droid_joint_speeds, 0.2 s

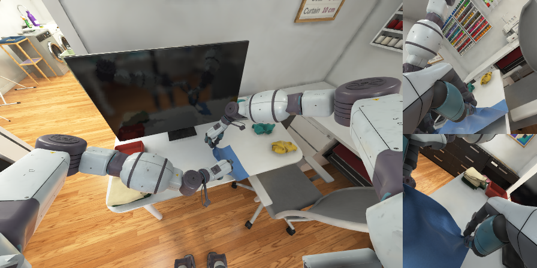R joints 90 40 -117 86 131 -45 -84, 618 -130 398, 0 0 -100, -24 97 0, 0, tips 24 54 151, 32 71 155, 5 65 152. L joints 71 30 -117 119 -35 -41 92, 426 -175 411, 36 -44 -82, -34 76 -56, 0, tips 17 -51 152, 30 -62 155, 6 -67 154. Torso joints 570. Base. Head -5 48. Camera 104 -7 1073, 67 -6 -74, -9 -100 0

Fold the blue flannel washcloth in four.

[0.15, -0.11, -0.04, 0.12, -0.04, 0.09, 0.28, 1.00, 0.000, 0.000, 0.000, 0.000, 0.000, 0.000, 0.000, 0.000, 0.000, 0.34, 0.14, -0.15, 0.33, 0.43, -0.18, -0.28, 1.00, 0.003, -0.011, -0.005, -0.002, 0.006, -0.005, 0.003, 0.008, -0.005, 0.000, 0.000, 0.000, 0.00, 0.00, 0.00]
